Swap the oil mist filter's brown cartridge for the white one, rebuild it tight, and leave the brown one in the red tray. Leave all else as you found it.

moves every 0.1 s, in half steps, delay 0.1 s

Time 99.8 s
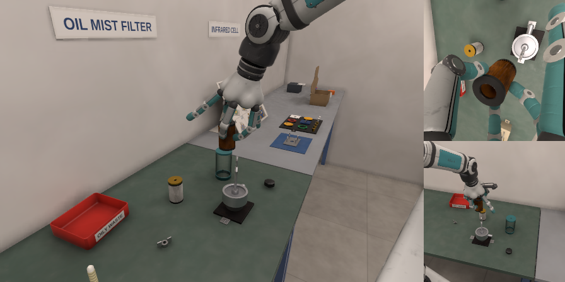C524 R507553398473594522523528407041t500474646i597468642m517525647r483524646l405469643e595454327

R402502486501484501500
R403504488499486501500
R406508488499488501500
R406510488500488503500m489486492r509488493
R404512486500488503500
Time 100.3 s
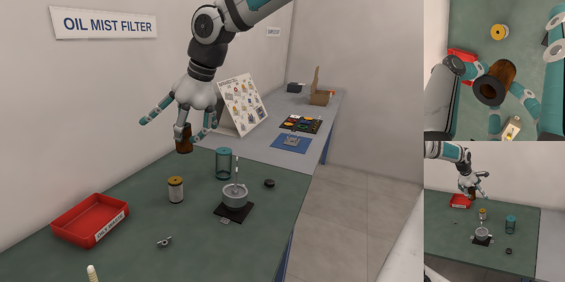C524 R479555393470594518535528411041t500474646i597468642m517525647r483524646l405469643e577459335

R404516486500488503500
R406518488501490501500
R409520487500490500500
R409524487499490501500
R409528487500492503500
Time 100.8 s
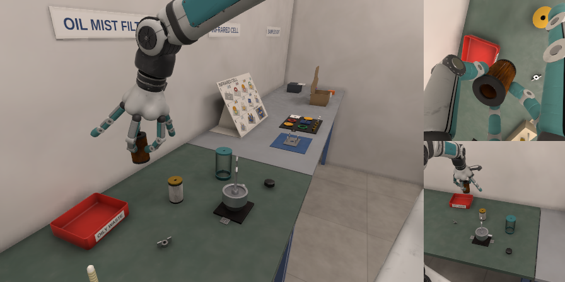C524 R451561389469594515544528415041t500474646i597468642m517525647r483524646l405469643e557471341

R409532487500492503500
R413538489500492503500
R417544490500492503500
R426554489501494501500
R436562490501496501500
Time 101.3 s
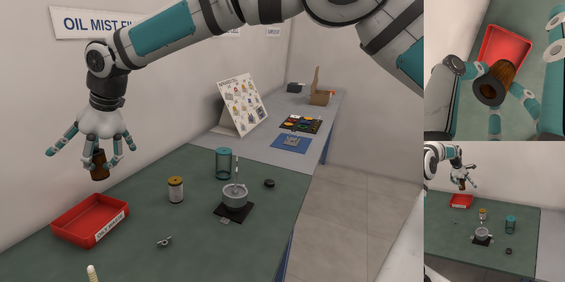C524 R426572386467594512551528418041t500474646i597468642m516525647r483524646l405469643e538491344

R460558493t500514494m490485492r510487493
R483544498
R497520500
hold
hold
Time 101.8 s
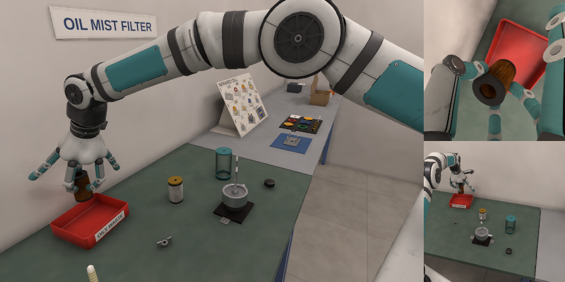C524 R418584385467594512551529419041t500473647i597468642m517524647r484523646l405469643e532500344

hold
hold
R501526499
R500554500
R500564500
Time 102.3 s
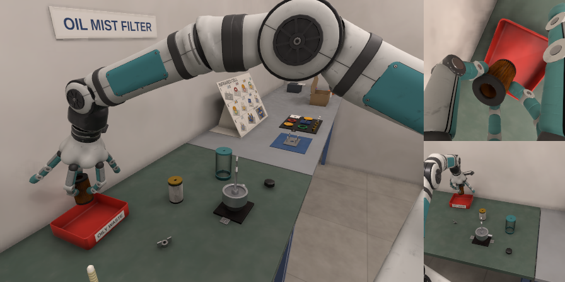C524 R418591385467594512551529419041t500473647i597468642m517524647r484523646l405469643e531502345

R501556499
R504548498
R503538500
R503530500
R503520500
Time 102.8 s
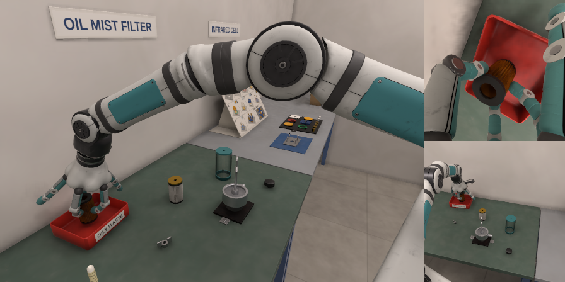C524 R417604385467594512551529419041t500473647i597468642m517524647r484523646l405469643e529508346

R504510498
hold
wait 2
Rt500508497m495493497r505494497l498499499
Rt500500501m500500501r500500501l499500500
R501498501500502500500t500499500m500501500r500501500
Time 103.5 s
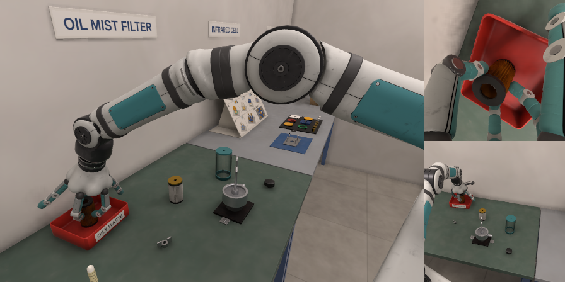C524 R418605385467593512551529419041t500473647i597468642m517524647r484523646l404469643e528509346

Rr500501500
R503498500500502500500t500500499m500501499r500501499
Rt500499499i501500499m501501499r499501499l498499499
R503492500500502500500t500494500i504499497m503504500r497504500l495498497
R503484500t500490500i510497493m505506500r495507501l490497493
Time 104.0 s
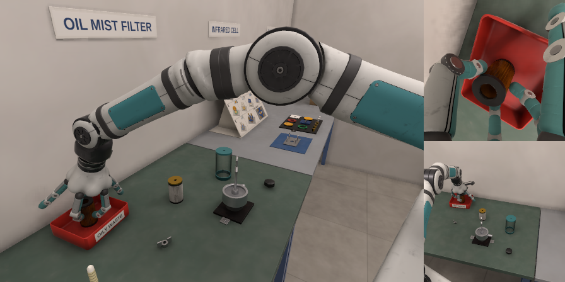C524 R418605385467594513550529418045t500470647i597469642m518526647r482525646l405469643e528509346

R503464500500498500500t500491500i511496492m505506500r495507501l487496490
R506444500500494500500i510497492r496504500
R514432505500496503500l493498495
R530432508500502503500i504499496m501500500r499500500
R557444517500506503500l496499497
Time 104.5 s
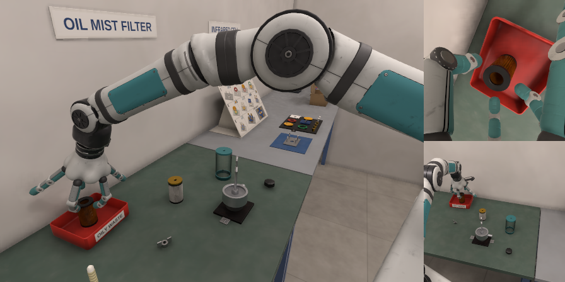C524 R419593385466593512551529419063t500460647i609465633m523532647r477532646l394466635e533499345

R583460527502508504500i504499496l494498495
R598472532503510506500i502499498
R599480531503510506500
R599486531503510506500
R601492532503512506500i504499496
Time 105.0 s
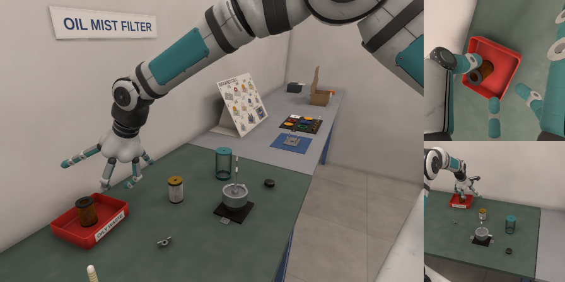C524 R443584393462591517543534416063t500460647i608465633m524532647r477532647l388464630e550478345

R601496532503514506500
R599498531503514506500
R599502531503514506500
R596506531503514506500
R583510527503512503500
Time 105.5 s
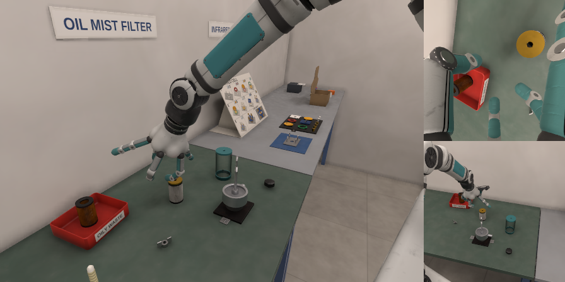C524 R470584403459588525529538412063t500460647i608465633m524532647r477532647l387464629e566467344

R563514520501508501500
R534510510500504500500
R513500504
hold
R503498500
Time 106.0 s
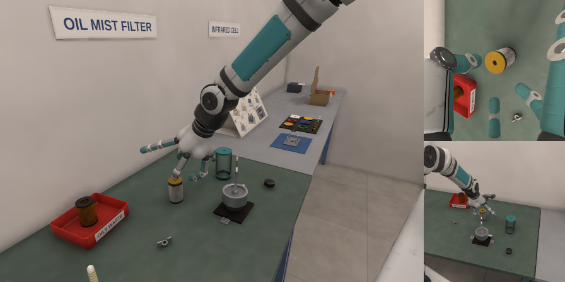C524 R480587406460587528524539411063t500460647i608465633m524532647r477532647l387464629e569465345

R500500503499500499500t500501500m499500500r501499500
R489504509492500488500
R480508517483500477500
R474514520474500466500
R477520520470500459500r500501500
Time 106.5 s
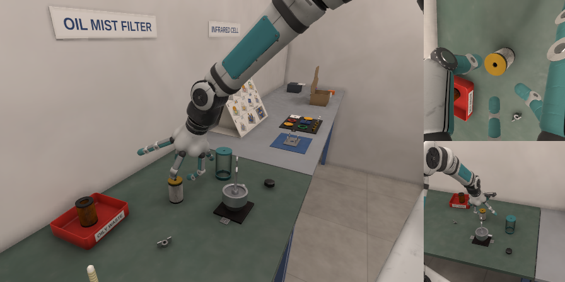C524 R477589409471594520528528408062t500461647i608465633m523532647r477531647l387464629e561472350

R481532515471500460500
R488542511476500464500
R496542504486500479500
R501538499
R504520498
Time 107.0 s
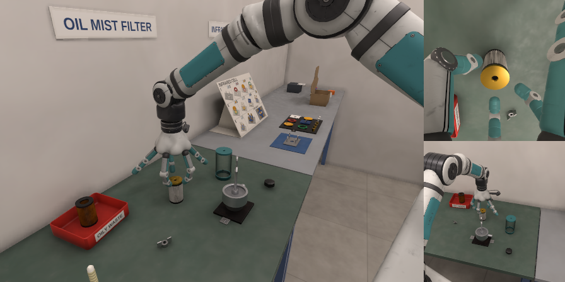C524 R474599411500600500532500405062t500461647i608465633m523532647r477532647l387464629e548489360

hold
hold
hold
Rt500503500m498497500r502497500
Rt500507500m496494500r504494500
Rt500510500m495492500r506492500
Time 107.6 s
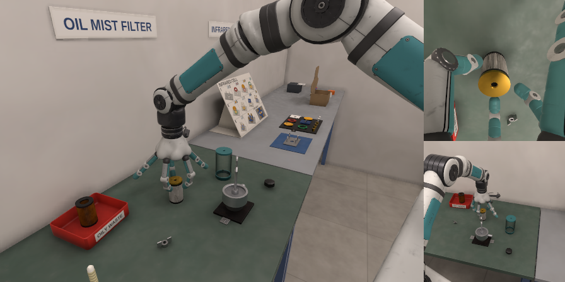C524 R474601411500600500532500405056t500464647i608465633m521530647r479529647l387464629e547489360

Rt500511500m494491500r506491500
Rt500502499m499498499r501498499
Rt500506498i503499497m496495498r504494498l502500502
Rt500511495i500499500m494492496r506491496l505501504
Rt500515493i497501502m492489494r508488494l506502505
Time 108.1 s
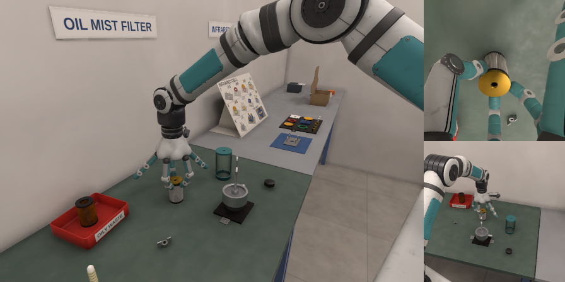C524 R474601411500600500532500405039t500473646i608465634m516522646r484523646l389464631e547489360

R503484500i495501504m493490495l506502505
R503460500i495502504l506502505
R506430500t500513494i494502505l506502505
R511406497i496501503l506502504
R525396493500502500500l506502504
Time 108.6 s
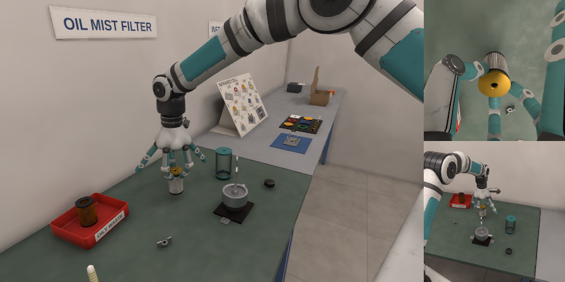C524 R475588411500600500532500405038t500474646i601467639m516522645r484522646l399467639e551483357

R539396490
R553402486499504499500l505502503
R566410484499506499500
R577422481500506500500
R587432479500506500500l503501502
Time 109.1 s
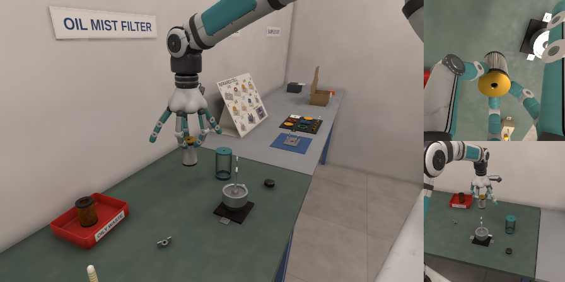C524 R490562407499600500528501404038t500474646i600467640m516522645r484522646l405469643e567467348

R592442476499508499500
R598452475499508499500
R596468474499508499500
R588486477499510499500
R563510484
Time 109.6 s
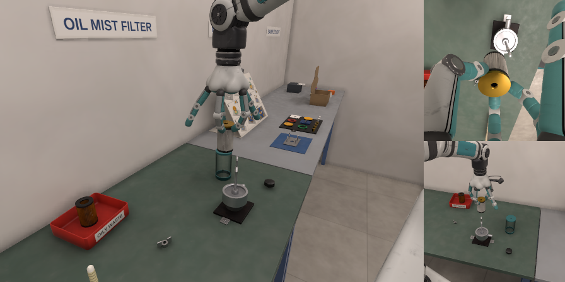C524 R515552401499600500520500402038t500474646i600467640m516522645r484522646l407470644e587456336

R531536493
R510554498
R501558501501502499500
R501552501
R501544499500500500500
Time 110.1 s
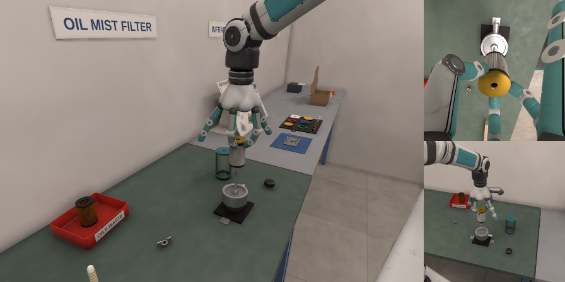C524 R519566400500600500519500402038t500474646i600467640m516522645r484522646l407470644e585457338

R503530500
R504512498
hold
hold
hold
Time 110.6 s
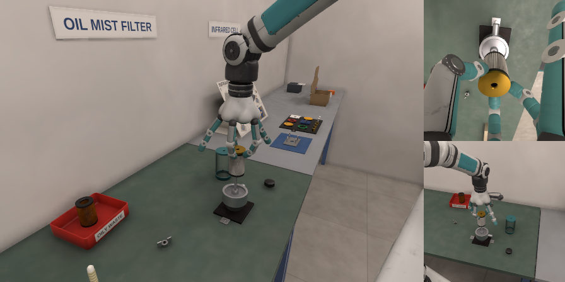C524 R519570400500600500519500402038t500474646i600467640m516522645r484522646l407470644e584458339

hold
R501510501
R501520501
R503526500
R503526500
R503534500
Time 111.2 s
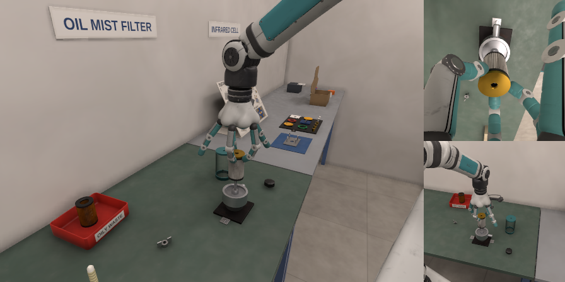C524 R519575400500600500519500402038t500474646i600467640m516522645r484522646l407470644e582459341

R503540500
R503536500
R503528500
R503520500
R503518500
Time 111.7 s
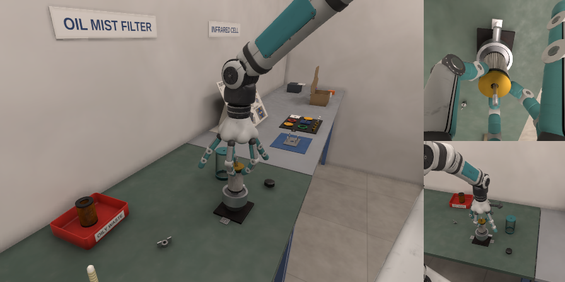C524 R519584400500600500519500402038t500474646i600467640m516522645r484522646l407470644e578461345

R503510500
hold
hold
Rt500510496m495492497r506492496
R503498500500502500500t500503499m498497499r502497499
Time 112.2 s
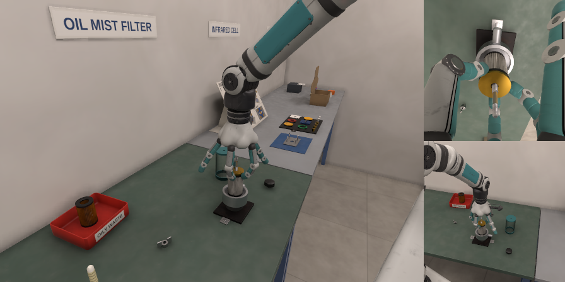C524 R519586400500600500519500402038t500474646i600467640m516522646r484522646l407470644e578462345

Rt500499500m500501500r499500500
R503498500499502501500r499501500
R503498500499504501500m500501500
Rt500500499m501501500r500501500
R503494500501502501500t500497500m502502500r499502500
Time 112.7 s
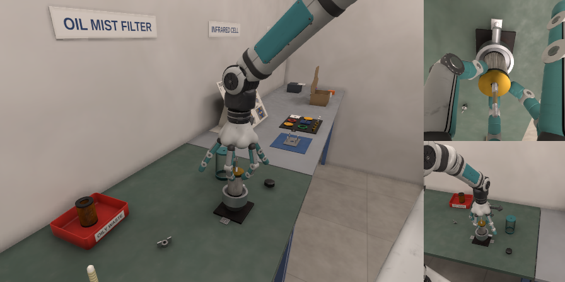C524 R519586400500600499517499401042t500472646i600467640m517524646r483524646l407470644e578462345

R503486500t500492500i504499497m504506500r496506500l493498496
R503464500500498500500t500490501i508498493m506507500r494507500l489496493
R503442500500494500500r495506500l490496493
R503422500500494500500i506498495l492497494
R496416502500496500500l493498494
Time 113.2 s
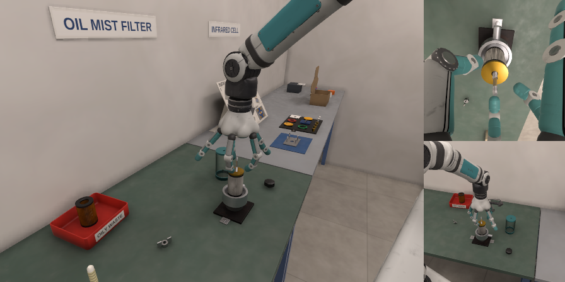C524 R519574400499600500519500402061t500462647i604466637m523531646r477531646l397466637e583459341

R469436504503490503500t500499500m500501500l492498493
R439468507506484505500i509497492l493498494
R418502504508478510500
R409526493512474514500
R418546471513474515500i503499497
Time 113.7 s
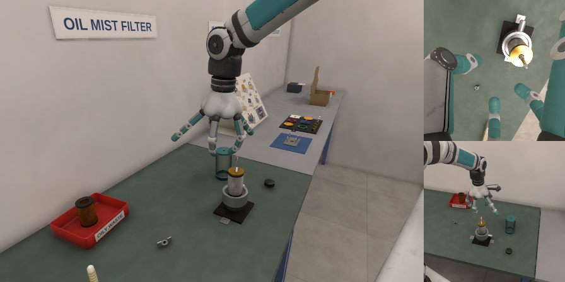C524 R501569400493600506535508407062t500461647i612464630m523532646r477532646l387464629e578460341

R432556449514472518500
R450560433515470519500
R465562422515470519500
R476562416512472519500
R480562415511472518500
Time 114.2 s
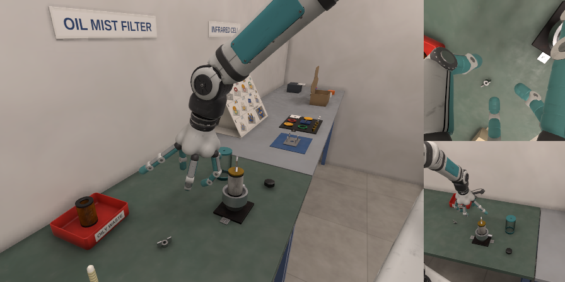C524 R487585382474596514556527421062t500461647i611464631m523532646r477532646l387464629e573461336

R480564415512470516500
R479562419511472515500
R479550437506478511500
R481538458505484507500
R489520479
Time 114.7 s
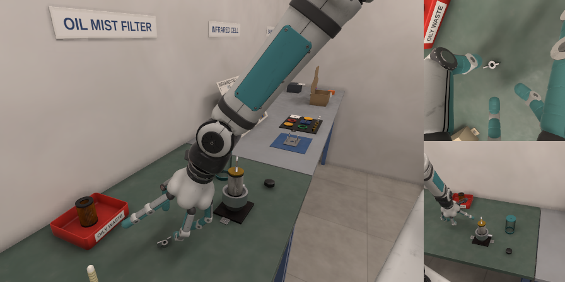C524 R480600364460591515568540439062t500461647i611464631m523532646r477532646l387464629e565464333

R498504493
R503496497499498501500
hold
R503498500500500500500
hold
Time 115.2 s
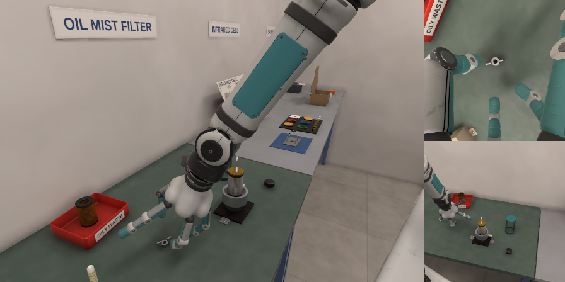C524 R479601363460591514569540440062t500461647i611464631m523532646r477532646l387464629e564464333

hold
R489504506492508490500t500502500m500499500r501499500
R476510511485516478500t500505500m498497500r503496500
R474518514481520467500
R475524513481524461500t500505500m498497500r503496500
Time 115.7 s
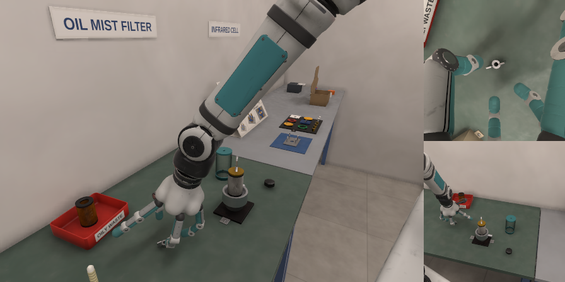C524 R475604364475597509567523430056t500465647i611464631m522530646r479529646l387464629e557469336

R481532509481528461500m498497500r502497500
R489540506484528467500t500501500m499500500r501499500
R497542503491518481500t500506498i500500499m497496499r503496499l501500501
R500538500t500501500i502500498m499499500r501499500l500500499
R503520500t500503499i502500498m499498499r502497499l501500500
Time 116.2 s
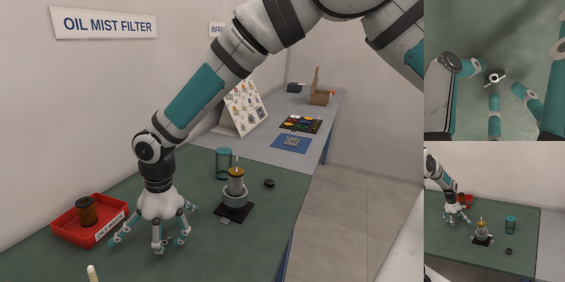C524 R472615366500600500555499417046t500470646i609465632m519526646r482525646l388464630e543483341

R504506498t500498501i502499498m500500501r499501501l499500498
R503498500t500498501l498499498
Rl498499498
Ri504499496
Rl496499496
Rt500504500m498497500r503497500
Rt500507500m496494500r505494500
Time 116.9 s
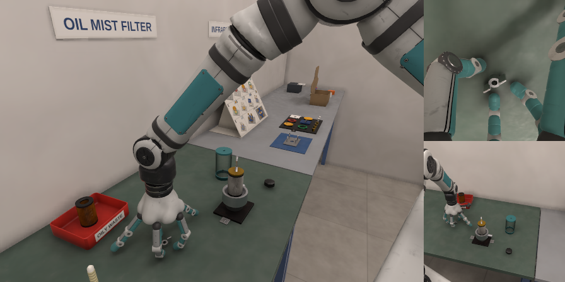C524 R473616366500600500556500417047t500469647i610465632m519526647r482525647l391465633e543483341

Rt500510500m494492500r506491500
Rt500511500m494491500r507490500
Rt500511500m493490500r507491500
Rt500505499m496495499r504495499
Rt500504499m496495499r503496499
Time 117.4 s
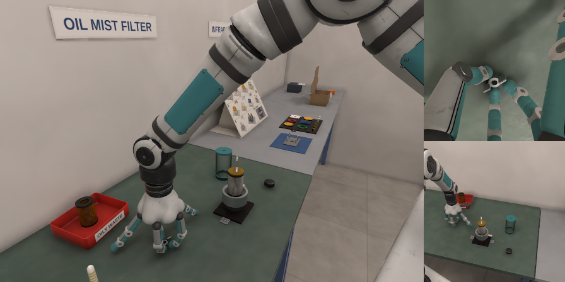C524 R473616366500600500556500417017t500484647i610465632m510514647r491513647l391465633e543483341

Rt500504498i502499498m498497498r502496498l497499497
R503484500t500506497i499500500m497496497r503495497l501500500
R503462500i497501503l503501502
R506436503t500505498i496501503l504501503
R510414507i497501502m499497499l502501501
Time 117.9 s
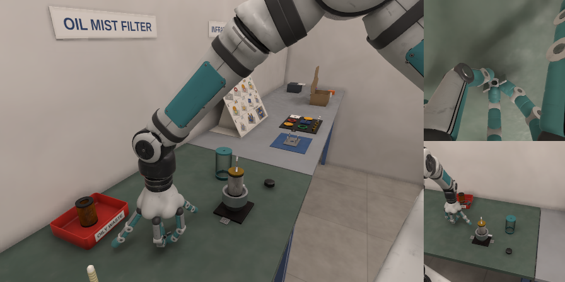C524 R473608366500600500556500417013t500486646i606466636m508512645r492512646l397467638e546479340

R519402512500502500500i497501502
R531402520500504500500i495502503l499500499
R542410528500506500500i494502504
R550416534500508500500
R557424541499510499500i494502503m498497498
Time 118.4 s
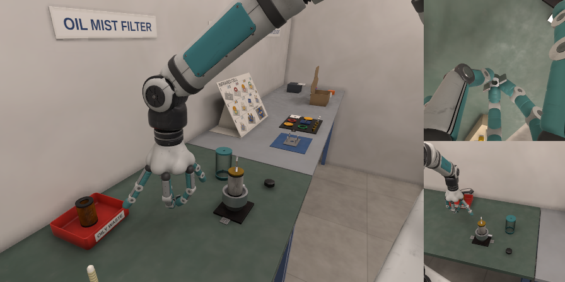C524 R482583372499600500552501414013t500486646i599468640m509512646r492512646l402468641e562467338

R564432545500510497500
R572442549501512499500
R575450552500516500500
R578458554499518499500
R581466557501518499500
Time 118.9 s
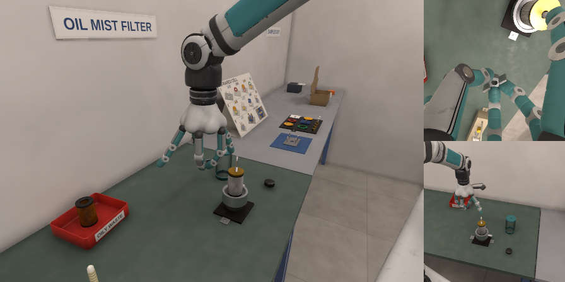C524 R501568386499600499540500408013t500486646i594470642m509512646r492512646l402469642e577459337

R583476557501518499500
R582486556500518500500
R564502545500514500500
R538520526501510499500
R517520510
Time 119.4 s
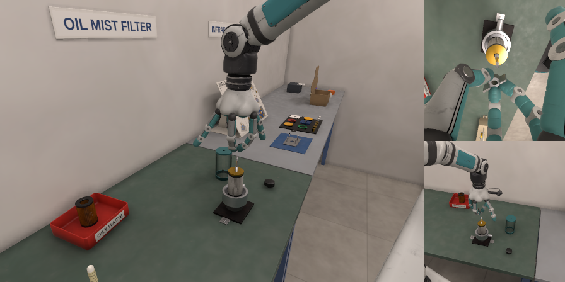C524 R518567399499600500526500403013t500486646i594470642m509512646r492512646l403469642e585457338

R507510501
hold
R501498499t500506497i499500501m498498499r503497498
hold
hold
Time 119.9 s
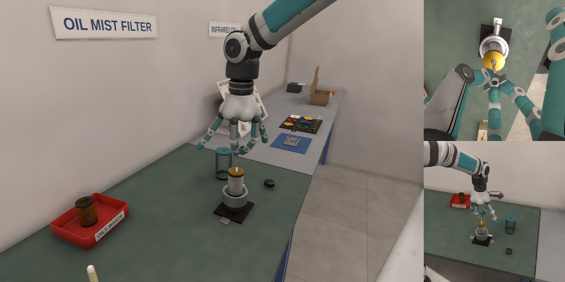C524 R519568400500600500526500403013t500486646i594470643m509513646r492512646l403469642e585457339

R503506500
R503514500
R503518500
R503518500
R503526500
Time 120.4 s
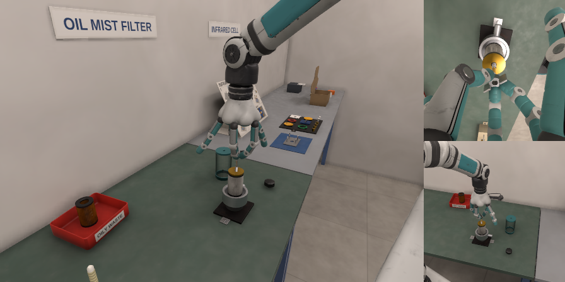C524 R519572400500600500526500403013t500486646i593470643m509513646r492512646l403469642e583458340

R503532500
R503530500
R503524500
R503520500
R503518500
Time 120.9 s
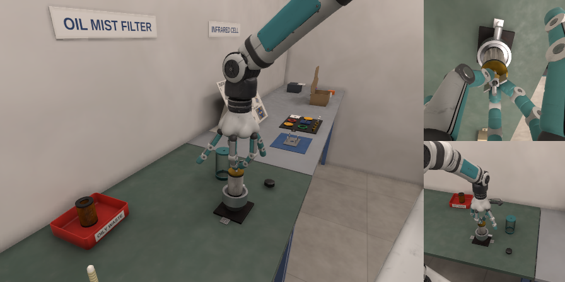C524 R519580400500600500526500403013t500486646i593470643m509513646r492512646l403469642e580460343

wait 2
R504500498
hold
Rt500504498m499498499r501497499l496499497
Rt500501500m500499500r500499500l499500499
R503500500500502500500t500499500m500501500r500501500l499500500
Rm501501500
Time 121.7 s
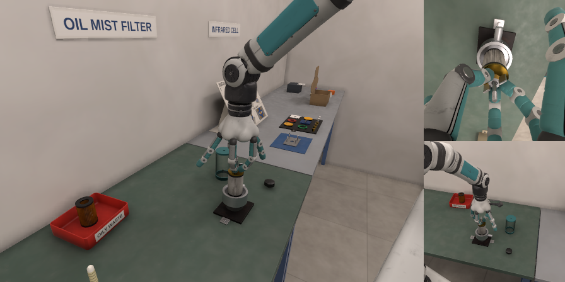C524 R519582400500600500525500403014t500486647i593470643m508513646r491513647l404469643e580460343

R503498500500502500500m501501500r500501500
Rt500499500m501501500r499501500
Rt500496500i501500499m502503500r498503500
R506496500502482504500t500492500i507498496m504505500r496505500l494498496
R508494500506462505500t500490500i512496492m506508500r494507500l490496493
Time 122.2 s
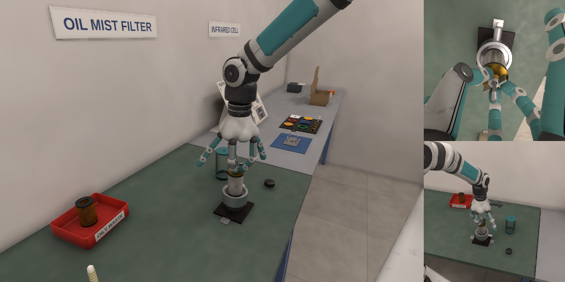C524 R519582400500600500526501403020t500482646i593470643m510515646r490515647l402469641e580460343

R517496496513458509500t500489500i515495490m507509500r493509500l489496491
R521498492518460513500t500489500m508510501r492509500l492497493
R526502489522470517500t500489500i508498494m508510501r492510500l493498494
R528510487527480521500t500489500i504499496m508510500r492510500l494498494
R529516483530490527500t500490500m506508500r494509500l496499496
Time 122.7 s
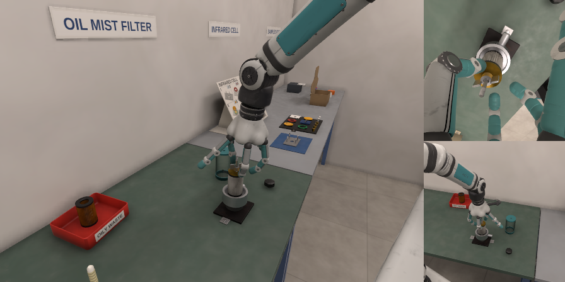C524 R523582398485598514556520419054t500465646i611464631m521529647r480528646l390464632e590455334

R530518482528498528500t500494500i503499497l497499497
R530510476518500519500i502499498l498499498
R526502475r499501500
R516500471501498501500i503499497l496499496
R505500467500494500500
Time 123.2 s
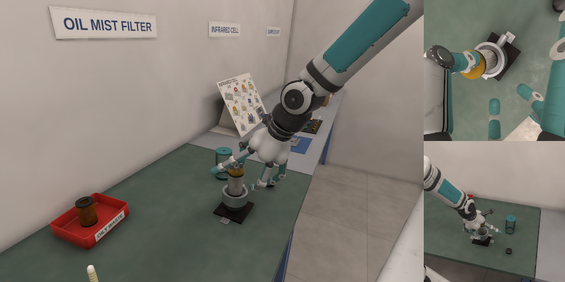C524 R530585393469590529553542426071t500455647i610464632m525535647r475535646l390464632e599453326

R493498469500492500500
R483498477500492500500t500503500
R473498489500492500500
R467500500500494500500t500502500
R468500511
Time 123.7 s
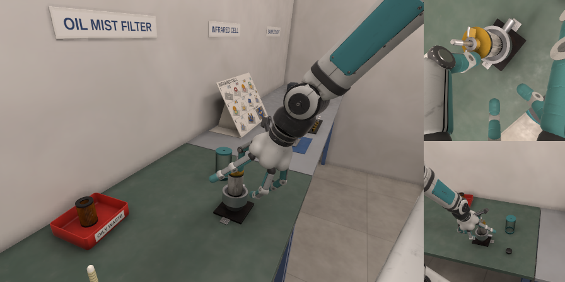C524 R525585387468590528558542430069t500459647i611464631m525535647r475535646l389464631e597453326

R476500521t500499500
R486498530500502500500t500497500
R496498534500504500500t500495501
R510498531500506500500
R521500524500508500500t500495501
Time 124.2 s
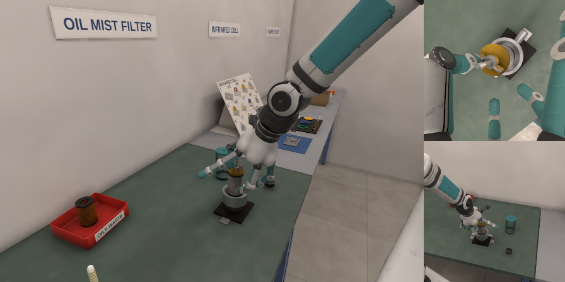C524 R521585394468591528557542429069t500459646i611464631m525535647r475535646l389464631e593454330

R530500514500508500500
R536498503500508500500
R536498490
R530500479
R520500472500498500500t500503499
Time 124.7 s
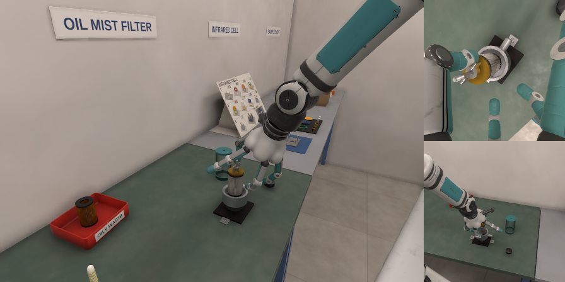C524 R528585395470591530553542426073t500453647i611464631m525535647r475535646l389464631e597453327

R510498468500494500500
R496498469499492501500t500505499
R486498474499492501500t500505499
R475498483500492500500
R469498496500494500500t500503500
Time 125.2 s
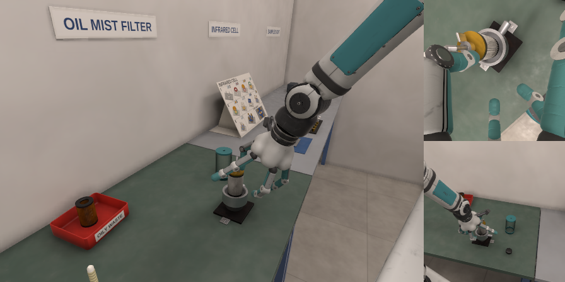C524 R528585387468591528557542429070t500458646i611464631m525535647r475535647l389464631e599453325

R468500509500496500500t500501500
R474500520t500499501
R482498529500502500500t500497501
R493498534500504500500t500495501
R507500531500506500500
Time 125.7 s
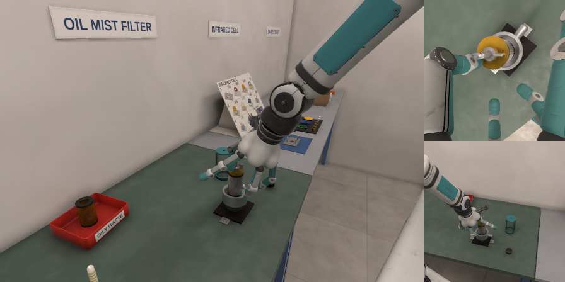C524 R520585391468591527558542430067t500461646i611464631m525535647r475535646l389464631e593454330

R518500527500508500500t500495501
R529498518500508500500t500496501
R534498507501508501500t500497501
R535498491t500499500
R533500481
